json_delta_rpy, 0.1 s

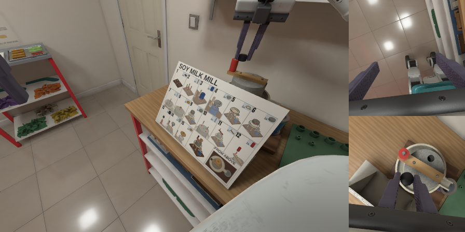R 453 -502 318, 19 -21 -96, -75 -67 0, 29. L 416 146 373, 0 0 -100, 0 -100 0, 128. Base. Head -30 43. Camera 142 -42 492, 63 -37 -68, -50 -87 0

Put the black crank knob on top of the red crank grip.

{"right": {"position": {"x": 7.3, "y": -5.5, "z": 4.9}, "grip": 0.15}}
